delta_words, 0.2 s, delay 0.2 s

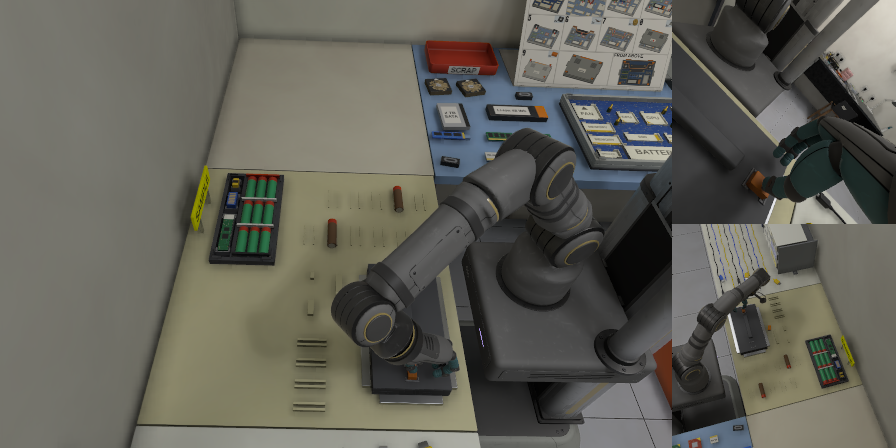R 164 706 308, 3 100 0, 100 -3 -1, 23, tips 12 22 105, 20 57 105, 6 57 105. Base. Camera 1558, 3 76 64, 100 -4 0

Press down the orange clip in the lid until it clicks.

R left 29 up 19 away 27 cw 4 tipright 1 close 2t500501500i500499500m500499500 B500500500
